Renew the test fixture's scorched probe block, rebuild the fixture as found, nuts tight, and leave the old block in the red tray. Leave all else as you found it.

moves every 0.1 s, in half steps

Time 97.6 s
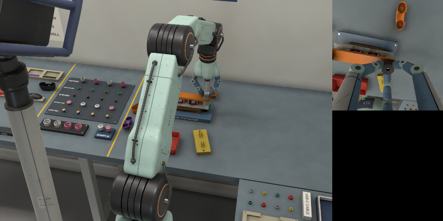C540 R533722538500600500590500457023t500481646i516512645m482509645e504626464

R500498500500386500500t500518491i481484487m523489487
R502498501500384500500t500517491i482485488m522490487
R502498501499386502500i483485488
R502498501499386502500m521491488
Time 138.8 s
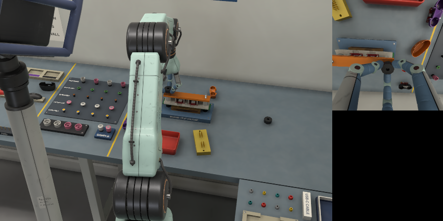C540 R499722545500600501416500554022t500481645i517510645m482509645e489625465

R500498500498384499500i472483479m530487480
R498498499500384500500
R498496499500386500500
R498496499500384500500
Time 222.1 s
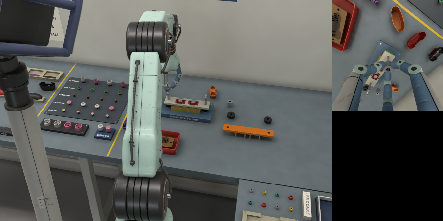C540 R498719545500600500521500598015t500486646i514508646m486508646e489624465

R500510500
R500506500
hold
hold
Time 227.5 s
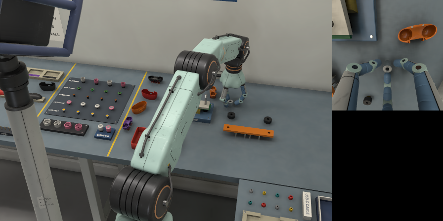C540 R559742550500600500567500574032t500475646i521512646m479512646e520655477

hold
R500500500
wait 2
Rt500504500i496498500m504498500
R499500498
Rt500504500i496498500m504498500
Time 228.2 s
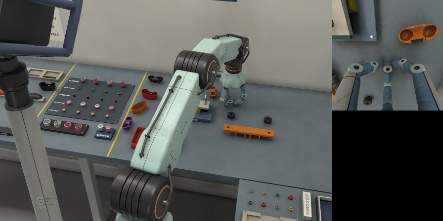C540 R559742550500600500567500574026t500479646i518511646m482510646e520654476

R500500500t500504500i496498500m504498500
Rt500504500i496498500m504498500
Rt500504500i496498500m504498500
Rt500504500i496497500m504498500
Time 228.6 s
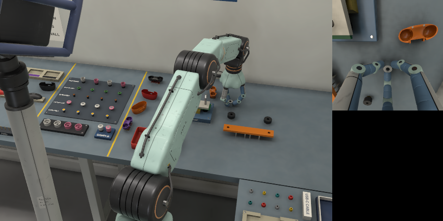C540 R559742550500600500567500574017t500483646i514509647m485508647e520654476

Rt500504500i496497500m501500500
Rt500501500i498499499m503499499
Rt500504498i494497496m507496496
R500498500t500503498i495497497m506496497
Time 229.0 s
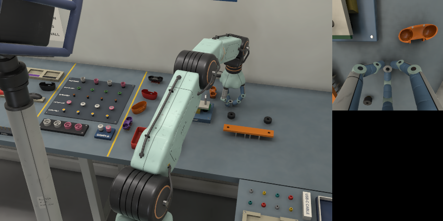C540 R559742550500600500567500574015t500484647i513508646m486508647e520654476

R500490500
R500474500
R500448500m505498498
R498424499
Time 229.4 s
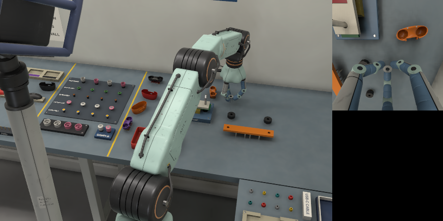C540 R559733550500600500567500574015t500484646i513508646m486508646e520652475

R484416492499490502500
R467422485499480502500
R448434476500468500500m505497497
R435444470500458500500
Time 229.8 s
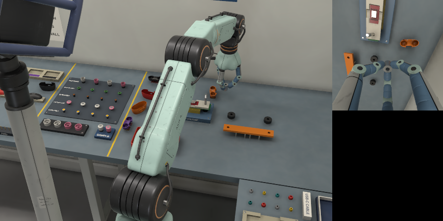C540 R550718546500600500552500585015t500484646i513508646m486508646e514639470

R426456466500456500500t500504498i494497497m506497497
R422470465499456502500t500505498i493497497
R436490468498464501500
R452508477498474499500m506496497
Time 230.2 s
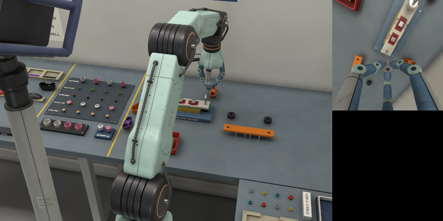C540 R535713538500600500525500597015t500484646i513508646m486508646e505625462

R474518489500488500500t500504498
R490520497499496502500
R500514500
R502508501
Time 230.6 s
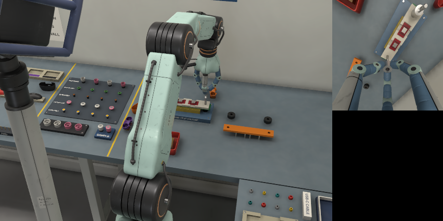C540 R533716538500600500521500598015t500484646i513508646m486507646e503624462

hold
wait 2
R502502501
R504504501
R502506501
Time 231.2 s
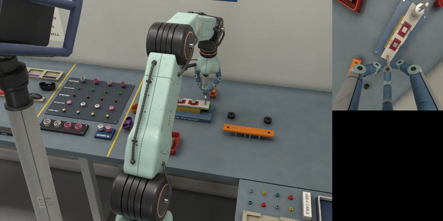C540 R534717538500600500521500598015t500484646i513508646m486507646e503625462

R500510500
R500514500
R500512500m506498498
R500508500
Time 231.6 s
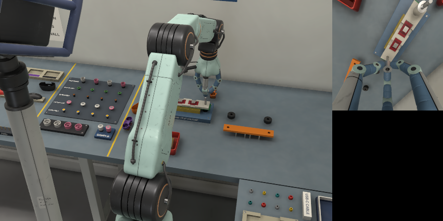C540 R534719538500600500521500598015t500484646i513508646m486507646e504625463

R500506500
hold
hold
hold
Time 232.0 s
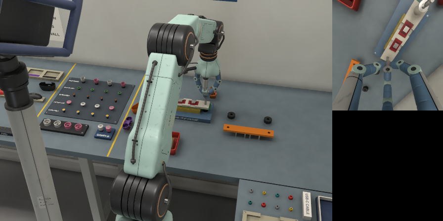C540 R534720538500600500521500598015t500484646i513508646m486508647e504625463

R500508500
R500518500
R500530500
R500538500
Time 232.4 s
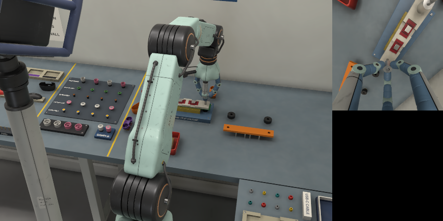C540 R534725538500600500521500598015t500484646i513508646m486508647e504627464

R500534500
R500522500
R500512500
R500506500
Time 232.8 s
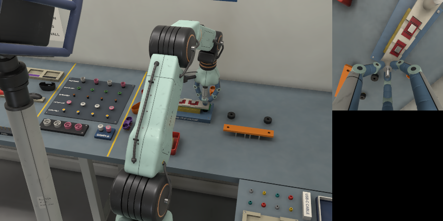C540 R534730538500600500521500598015t500484646i513508646m486508647e505629466

hold
R500502500
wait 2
Rt500502499i497498498m503498498
R500500500t500499500i499500500m501500500
Rt500498500i502501500m498501500
Rt500496500i504502500m496502500
Rt500493500i507504500m493504500
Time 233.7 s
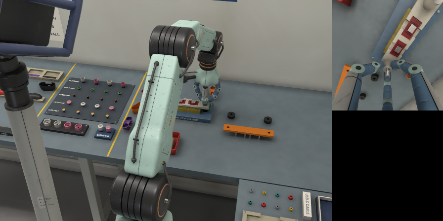C540 R534730538500600500521500598021t500481646i516509646m484509646e504629466

Ri507504500
Ri505503500
Ri502501500m499501500
R500492500t500489500i510506500m490506500
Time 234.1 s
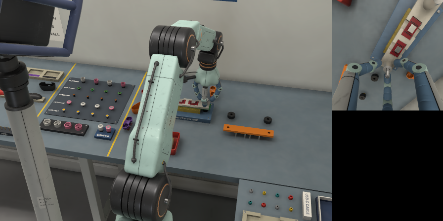C540 R534729538500600500521500598033t500476646i521512646m479512647e505629466

R500478500t500488500i510506500m490506500
R500456500
R500434500
R516434488
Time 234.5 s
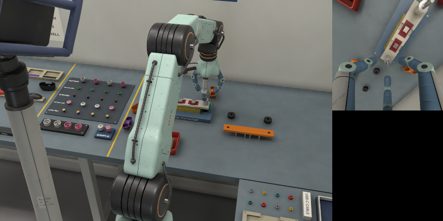C540 R534718537500600500521500598055t500464646i531518646m469518647e504625463

R542452466502500499500
R561480448
R572508440502500499500
R574526439504500499500
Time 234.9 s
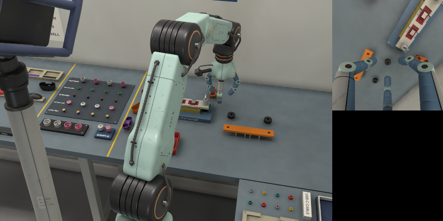C540 R548716526500600503521497598056t500464646i531518646m469518647e507620456

R574534439504500499500
R572538439504500499500
R572542439504500499500
R564542447
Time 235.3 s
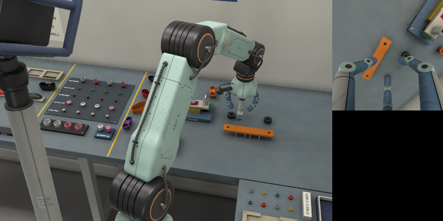C540 R564724513500600506521494598056t500464646i531518646m469518647e514619452

R553538456502500499500
R534532472
R514526487
R503518497
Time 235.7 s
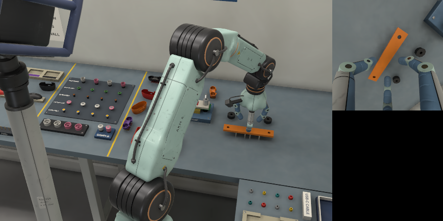C540 R570731508501600507521493598056t500464646i531518646m469518647e519621452

R500510500
hold
hold
hold
R499508502
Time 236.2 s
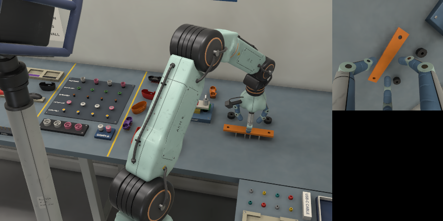C540 R570732508501600507521493598056t500464646i531518646m469518647e519622452

R500518500501500498500
R500524500
R500524500
R500522500
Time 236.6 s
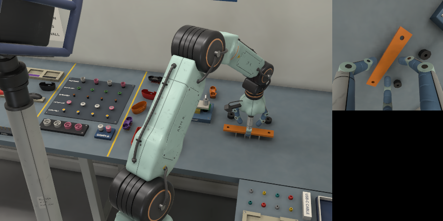C540 R570737508502600507521492598056t500464646i531518646m469518647e520623453

R500518500
R500510500
hold
hold
R498500499t500504500i496497500m505498500
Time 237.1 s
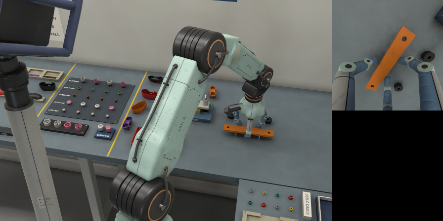C540 R570739508502600507521492598056t500464646i531518646m469518647e521624454

R498502499
Rm505497500
Rt500504501i496498500m504497500
Ri496498500
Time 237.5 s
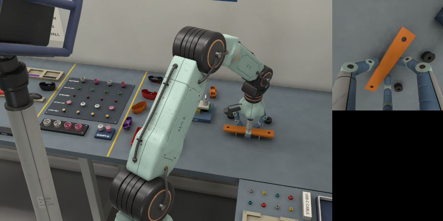C540 R570739508502600507521492598046t500469646i527515646m474515647e520624454

Rt500501500i499500500m501499500
Rt500503498i495497498m506497498
Rt500504498i495497498m507496498
hold
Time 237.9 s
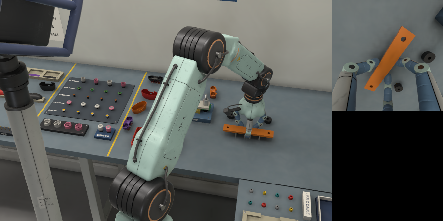C540 R570739508502600507521492598039t500470646i523514646m478514646e520624454

Rt500504499m503497499
R500496500t500505499m501497499
R500486500i498497500
R500470500i499497500
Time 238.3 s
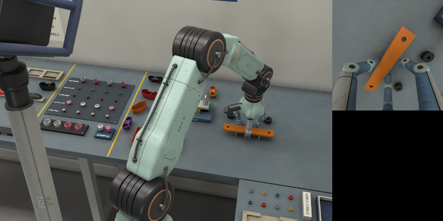C540 R570738508502600507521492598037t500471646i522514645m479513646e520624454

R500440500
R497414503
R477410517
R454422531
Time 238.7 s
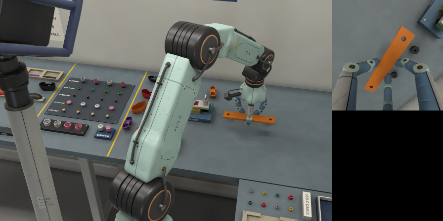C540 R568722509502600508521492597037t500471646i522514646m479513646e515617449

R439438544498500501500
R429448549i499496499m500496500
R422458554498500501500
R419464555
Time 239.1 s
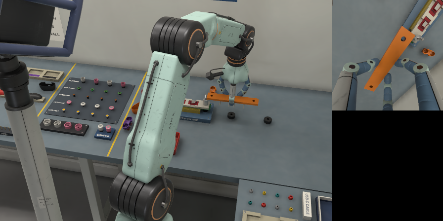C540 R552710520502600506521494598037t500471646i522513646m478513646e507615449

R421472556498500501500
R419476555
R416484558498500501500
R414492558
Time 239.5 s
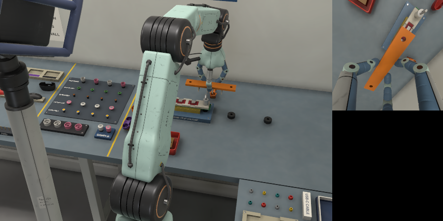C540 R534704532501600504521496598037t500470646i522513646m478513646e500616453

R419506557498500499500
R424522552
R445540537
R468552520499500502500
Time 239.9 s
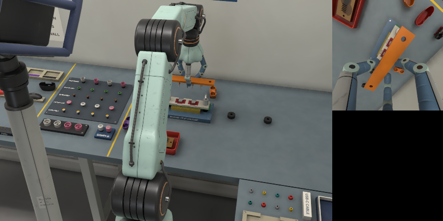C540 R518709543502600503521497598037t500470646i522513646m478513646e496621460

R487554509
R498552501
R500534500
R500514500
